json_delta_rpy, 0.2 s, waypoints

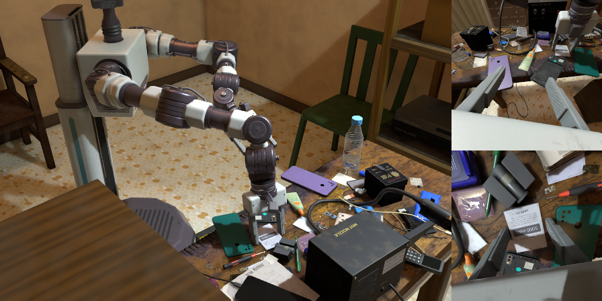R 591 -578 9, 11 -19 -98, -85 -52 0, 70. L 572 -296 101, 58 -71 -40, -81 -52 -26, 80. Camera 564 -1512 874, -7 84 -53, 100 7 -3

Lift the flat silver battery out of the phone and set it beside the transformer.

{"right": {"position": {"x": 1.4, "y": 0.9, "z": -1.0}, "rotation": {"roll": 0.4, "pitch": -0.2, "yaw": -0.3}, "grip": 0.69}, "left": {"position": {"x": 0.5, "y": -0.5, "z": -0.7}, "rotation": {"roll": 0.4, "pitch": 0.1, "yaw": -0.5}}}
